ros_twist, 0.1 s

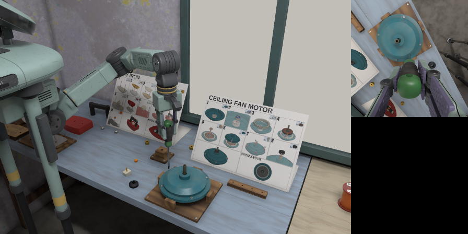R 365 -459 1040, 0 0 -100, -84 54 0, 31. Base. Camera -385 -944 1569, 76 46 -47, 51 -86 -2

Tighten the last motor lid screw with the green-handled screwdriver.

twist: {linear: {x: 0.045, y: -0.002, z: 0.000}, angular: {x: -0.03, y: -0.02, z: 1.99}}
gripper: {position: 0.022}
cmd_vel: {linear: {x: 0.000, y: 0.000}, angular: {z: 0.00}}
